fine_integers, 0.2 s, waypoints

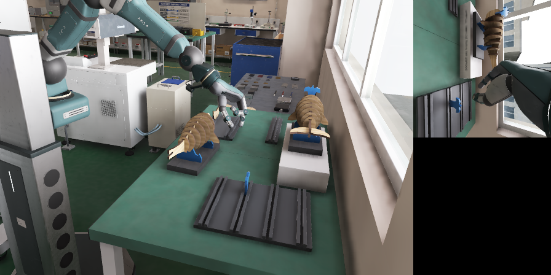R 151 -687 192, -40 -42 -82, 72 -69 0, 7, tips 15 31 124, 16 63 126, 7 43 75. Base. Camera -715 -1026 541, 82 41 -40, 46 -89 3
15083,-68745,19219,25621,10943,-8152,700,1509,3104,12437,1560,6297,12554,655,4310,7450,0,0,0

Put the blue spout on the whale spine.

15020,-68803,19180,25612,10974,-8105,736,1469,3021,12441,1555,6296,12551,648,4291,7404,6346,-288,-989
